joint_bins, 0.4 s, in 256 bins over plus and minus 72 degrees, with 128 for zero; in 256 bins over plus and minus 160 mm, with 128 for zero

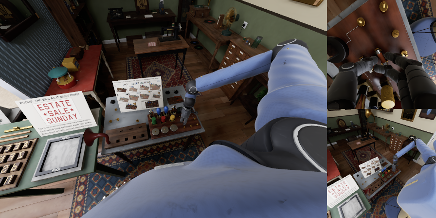R joints 84 60 -123 122 -58 -22 7, 508 -358 55, 1 0 -100, -77 64 0, 3, tips 0 -21 177, 15 17 178, -15 -9 162. Torso joints 858. Base. Head -20 54. Camera 124 -33 887, 54 -20 -82, -34 -94 0

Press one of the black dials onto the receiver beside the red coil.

131 130 130 131 123 130 131 2 128 128 128 128 128 128 128 128 128 128 128 128 128 128 128
